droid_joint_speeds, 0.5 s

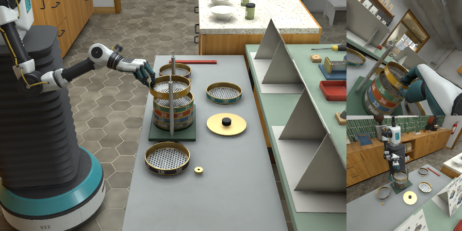R joints 12 17 104 -20 -50 36, 566 -387 169, 51 -24 -82, 75 -35 57, 1, tips 16 38 124, 24 53 125, 6 54 125, -10 43 56, -22 42 51. Torso joints 328. Base. Camera 532 -1734 878, 7 84 -54, 99 -10 -2

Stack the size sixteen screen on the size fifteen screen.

[-0.07, -0.03, -0.29, -0.36, 0.46, 0.43, 1.00, 0.000, 0.000, 0.000, 0.000, 0.000, 0.000, 0.000, 0.000, 0.000, 0.000, 0.000, 0.000, 0.000, 0.000, 0.000, 0.000, 0.000, 0.000, 0.000]
